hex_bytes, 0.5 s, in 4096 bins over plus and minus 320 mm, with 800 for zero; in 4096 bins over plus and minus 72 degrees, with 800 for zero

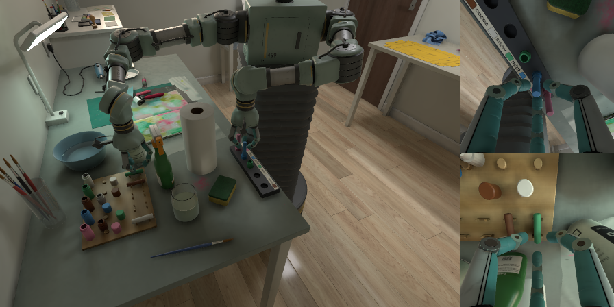R -322 595 650, 0 100 0, 13 0 99, 35, tips 0 -25 146, 23 13 147, -22 13 146. L 50 560 724, 1 100 2, -91 2 -41, 25, tips 0 20 147, 18 -11 146, -18 -10 147. Base. Camera 648, 0 64 77, 100 0 0

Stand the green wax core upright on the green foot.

806800875800800800C14800800800800800800800800800800800800800800800CD68008008007FC804802800800800800800800
